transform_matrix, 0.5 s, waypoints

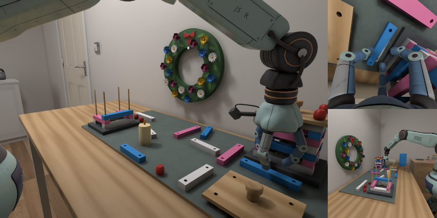R 519 -420 56, 13 -1 -99, 99 -9 13, 43, tips 0 -30 147, 25 15 146, -25 15 146. Base. Camera 53 -525 283, 67 70 -25, 73 -69 1
matrix: 0.087 0.988 0.128 0.519 0.996 -0.087 -0.008 -0.420 0.003 0.129 -0.992 0.056; gripper: 0.043; thumb: 0.000 -0.030 0.147; index: 0.025 0.015 0.146; middle: -0.025 0.015 0.146
base: 0.000 0.000 0.000

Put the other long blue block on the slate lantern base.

matrix: 0.093 0.988 0.125 0.518 0.996 -0.092 -0.015 -0.421 -0.004 0.126 -0.992 0.026; gripper: 0.026; thumb: 0.000 -0.020 0.147; index: 0.018 0.011 0.146; middle: -0.018 0.010 0.146
